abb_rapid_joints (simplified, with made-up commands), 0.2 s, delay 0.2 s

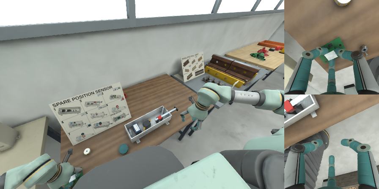R joints 106 90 -121 136 -130 96 -28, 282 -404 158, 0 0 -100, -70 -72 0, 57, tips 0 -36 147, 32 18 147, -32 18 147. L joints 65 65 -108 134 -152 83 -25, 278 289 19, 0 0 -100, 19 -98 0, 22, tips 0 18 146, 16 -9 146, -18 -10 146. Torso joints 481. Base. Head -20 43. Camera 102 -29 671, 68 -25 -69, -34 -94 0
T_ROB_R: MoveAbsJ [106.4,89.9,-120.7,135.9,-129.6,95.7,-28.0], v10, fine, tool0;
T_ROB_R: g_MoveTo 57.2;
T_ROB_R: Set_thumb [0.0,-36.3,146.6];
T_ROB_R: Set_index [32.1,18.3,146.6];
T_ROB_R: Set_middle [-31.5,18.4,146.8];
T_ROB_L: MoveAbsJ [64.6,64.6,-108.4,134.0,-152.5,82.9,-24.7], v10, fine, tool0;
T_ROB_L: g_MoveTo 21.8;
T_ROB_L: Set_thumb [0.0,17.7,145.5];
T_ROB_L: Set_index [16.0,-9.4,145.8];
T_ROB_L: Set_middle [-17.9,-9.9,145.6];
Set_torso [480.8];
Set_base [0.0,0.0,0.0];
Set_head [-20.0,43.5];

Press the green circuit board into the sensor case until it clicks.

T_ROB_R: MoveAbsJ [106.4,89.9,-120.7,135.8,-129.6,95.7,-28.0], v10, fine, tool0;
T_ROB_R: g_MoveTo 56.9;
T_ROB_R: Set_thumb [0.0,-36.0,146.8];
T_ROB_R: Set_index [32.0,18.1,146.5];
T_ROB_R: Set_middle [-31.4,18.4,146.9];
T_ROB_L: MoveAbsJ [68.2,65.1,-107.9,137.2,-150.3,86.2,-25.3], v80, fine, tool0;
T_ROB_L: g_MoveTo 6.8;
T_ROB_L: Set_thumb [0.0,-1.0,135.7];
T_ROB_L: Set_index [-8.0,3.7,130.8];
T_ROB_L: Set_middle [6.4,3.5,130.3];
